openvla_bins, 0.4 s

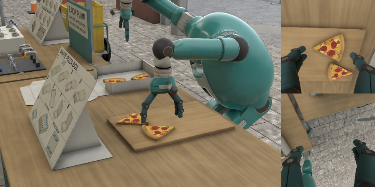R -86 -336 2122, -6 79 61, -20 -61 77, 126, tips 0 -75 145, 12 73 147, -12 74 147. L 72 76 1335, -1 93 37, -92 14 -38, 116, tips 0 67 145, 12 -66 147, -12 -66 147. Base. Camera 647, 0 -93 -37

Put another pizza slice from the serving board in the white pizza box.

128 128 128 128 128 128 254 128 128 128 128 128 128 128 128 128 123 158 135 128 123 126 234 128 128 128 128 128 128 128 128 128 128 128 128
